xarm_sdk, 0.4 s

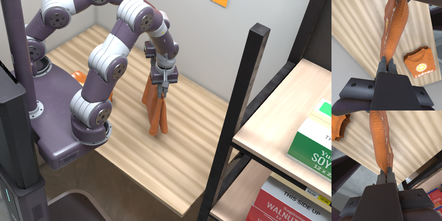R 407 -144 284, 1 1 -100, 88 -48 0, 8. L 478 -18 284, -1 -1 -100, -88 48 1, 8. Base. Camera -470 -1034 1519, 49 48 -73, 76 -64 9
right.set_servo_cartesian([407.2, -143.8, 283.8, -180.0, -0.8, 61.5])
right.set_gripper_position(69)
left.set_servo_cartesian([478.0, -18.0, 283.7, 179.6, -0.9, -118.7])
left.set_gripper_position(75)
base.move(0.0, 0.0, 0.0)

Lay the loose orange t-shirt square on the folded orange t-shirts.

right.set_servo_cartesian([383.3, -123.4, 290.8, -179.7, -1.3, 47.3])
right.set_gripper_position(46)
left.set_servo_cartesian([483.2, -18.2, 290.5, 179.9, -1.2, -133.0])
left.set_gripper_position(44)
